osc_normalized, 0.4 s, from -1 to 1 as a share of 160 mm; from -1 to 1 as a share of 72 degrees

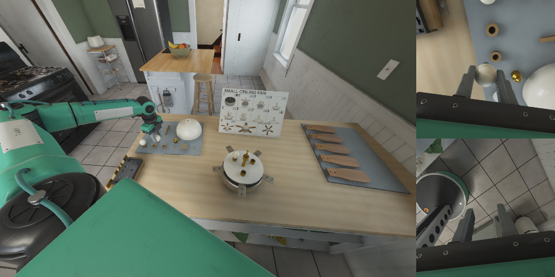R 240 -562 302, 1 0 -100, -2 -100 0, 38. L 466 576 123, 1 1 -100, 99 13 1, 34. Base. Head 30 45. Camera 122 41 679, 61 35 -71, 50 -87 0

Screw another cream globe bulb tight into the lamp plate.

[0.002, -0.002, -0.001, 0.000, 0.000, 0.000, 0.31, 0.038, -0.645, 0.196, -0.004, -0.001, 0.425, 0.46, 0.000, 0.000, 0.000, 0.000, 0.000]
